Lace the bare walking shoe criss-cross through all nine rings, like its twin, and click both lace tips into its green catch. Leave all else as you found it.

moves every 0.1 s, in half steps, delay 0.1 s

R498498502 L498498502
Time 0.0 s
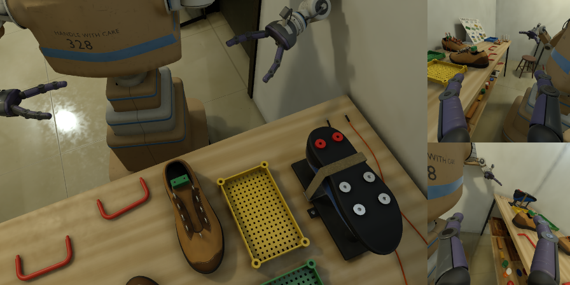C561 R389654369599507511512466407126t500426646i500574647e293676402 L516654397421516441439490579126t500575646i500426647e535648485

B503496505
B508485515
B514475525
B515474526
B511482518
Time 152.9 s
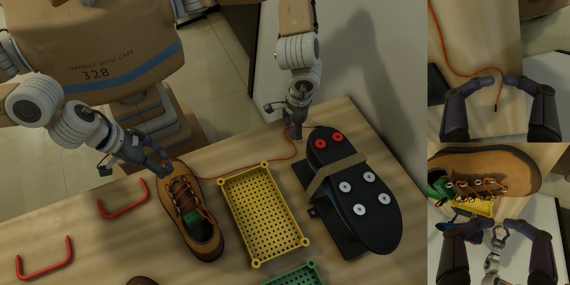C561 R466660326558581505457526586013t500485630i500515631e369606328 L546694366500600500480500598013t500516630i500485630e539611419

L526478504500502500500
L538482503500506500500
L548490503500508500500
L554494503500508498500
L558496505500508498500
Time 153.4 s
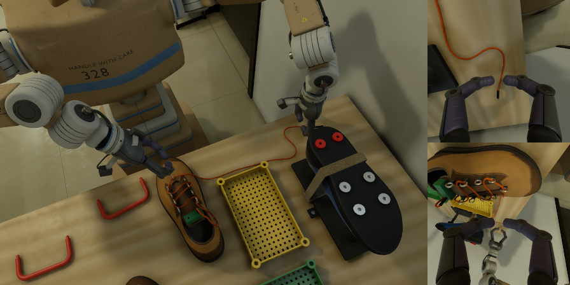C561 R466660326558581505457526586013t500485630i500515631e369606328 L558691367500600500485500599013t500515630i500485630e538611417

L560496505500510498500
L548496503500508498500
L524496502
hold
hold
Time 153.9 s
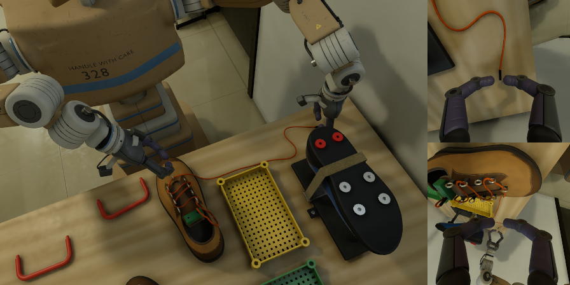C561 R466660326558581505457526586013t500485630i500515631e369606328 L566691367500600500489500599013t500515630i500485630e537612413

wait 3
L496498504
hold
hold
L496498502
hold
L496500502
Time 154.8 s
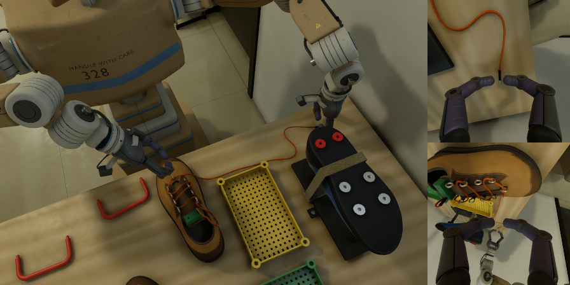C561 R466660326558581505457526586013t500485630i500515631e369606328 L566691368500600500489500599013t500515630i500485630e537612414

L496508504500502500500
L494520504
L494522504500502502500
L496518504
L496514504
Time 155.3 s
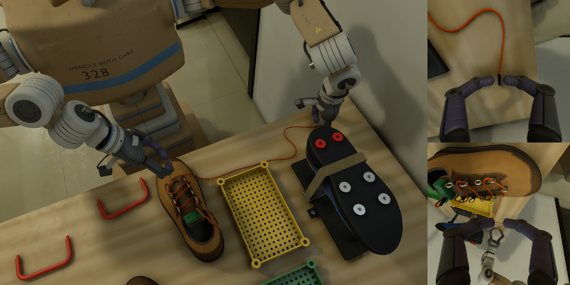C561 R466660326558581505457526586013t500485630i500515631e369606328 L566696368499600500491500600013t500515630i500485630e538615414

L496510502
hold
hold
hold
Lt500495500i500504500
hold
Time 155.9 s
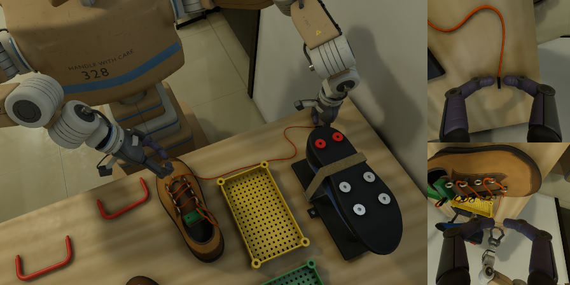C561 R466660326558581505457526586013t500485630i500515631e369606328 L566697368499600500491500600011t500514630i500486630e539616414

Li500504501
Lt500497501i500504501
Lt500497501i500504501
Lt500497501i500504501
Lt500501500i500501500
